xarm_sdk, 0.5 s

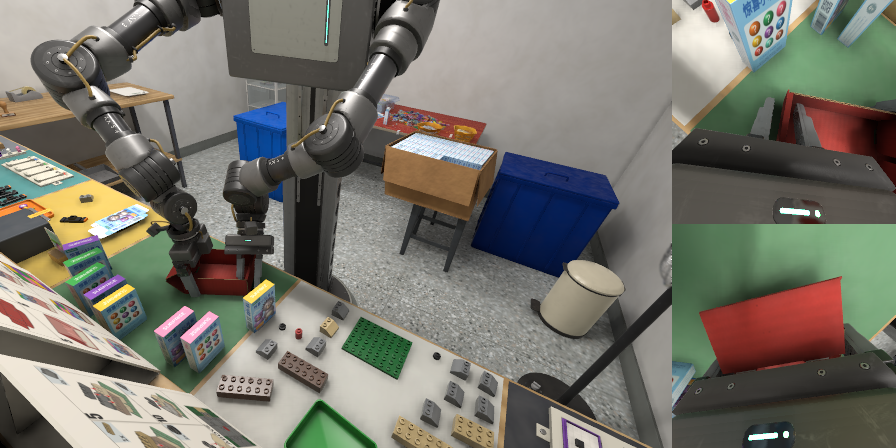R 433 -142 13, -3 13 -99, -98 -22 0, 110. L 441 -14 23, 62 18 -77, 22 -97 -5, 28. Base. Camera 935 256 592, -81 -11 -57, -20 98 8
right.set_servo_cartesian([433.2, -141.9, 13.5, -179.8, 7.8, -77.2])
right.set_gripper_position(850)
left.set_servo_cartesian([441.1, -13.5, 22.9, -176.4, -39.9, 10.7])
left.set_gripper_position(217)
base.move(0.0, 0.0, 0.0)

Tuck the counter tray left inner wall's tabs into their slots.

right.set_servo_cartesian([434.4, -142.1, 12.5, -179.7, 7.8, -77.1])
left.set_servo_cartesian([441.0, -9.9, 17.7, -166.7, -41.7, 4.5])
